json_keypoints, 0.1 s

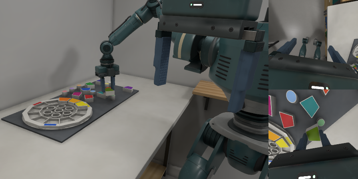R 129 -621 861, -5 4 -100, -98 17 5, 41. L 478 51 1126, 0 0 -100, 0 -100 0, 110. Base. Camera 734 198 1215, -66 -68 -32, -73 67 7
{"right": {"points": [134.4, -625.9, 980.4, 158.9, -626.1, 859.0, 98.6, -616.0, 862.2]}, "left": {"points": [477.7, 51.0, 1246.3, 477.8, -13.9, 1126.2, 477.8, 116.1, 1126.3]}, "base": [0.0, 0.0, 0.000]}

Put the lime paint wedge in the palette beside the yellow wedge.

{"right": {"points": [200.4, -609.3, 980.1, 215.6, -611.6, 858.3, 167.6, -594.1, 862.8]}, "left": {"points": [477.7, 51.2, 1246.3, 477.6, -13.8, 1126.3, 477.7, 116.2, 1126.3]}, "base": [0.0, 0.1, 0.000]}
